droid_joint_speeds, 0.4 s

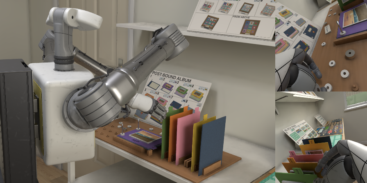R joints 121 5 -96 103 -104 107 28, 478 108 217, 74 20 -64, 29 -95 5, 12, tips 16 36 134, 25 65 135, 6 65 135, -12 66 131. L joints 65 103 -95 102 135 -27 -52, 496 579 46, 0 0 -100, -82 57 0, 11, tips 17 -32 122, 18 -71 124, 7 -47 80, -11 -43 71. Torso joints 672. Base. Camera -233 -1168 697, 41 87 -26, 91 -42 3

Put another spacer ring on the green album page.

[-0.02, -0.05, -0.14, -0.13, -0.05, -0.15, -0.05, 0.88, 0.000, 0.000, 0.000, 0.000, 0.000, 0.000, 0.000, 0.000, 0.000, 0.000, 0.000, 0.000, -0.14, -0.11, 0.01, -0.08, 0.12, 0.11, -0.17, 0.89, 0.000, 0.000, 0.000, 0.000, 0.000, 0.000, 0.000, 0.000, 0.000, 0.000, 0.000, 0.000, 0.001, 0.000, 0.000, 0.000]
